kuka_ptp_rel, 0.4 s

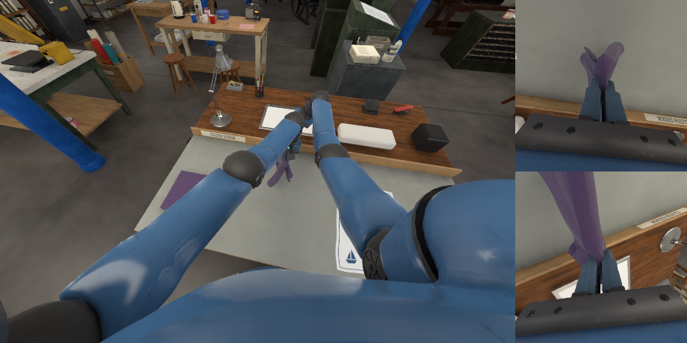R joints 17 57 40 22 -85 9, 761 -334 1133, 29 31 -91, 37 84 40, 10. L joints -43 71 13 -2 -79 19, 584 -248 1125, 8 -3 -100, 41 91 1, 10. Torso joints 840. Base. Head -11 55. Camera 102 -15 1755, 56 -11 -82, -20 -98 0

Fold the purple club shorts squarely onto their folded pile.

R: PTP_REL {A1 0.00, A2 0.15, A3 -0.35, A4 0.00, A5 0.17, A6 -0.07}
R: GRIP(6.0)
L: PTP_REL {A1 0.02, A2 0.30, A3 -0.66, A4 0.01, A5 0.41, A6 -0.01}
L: GRIP(5.2)
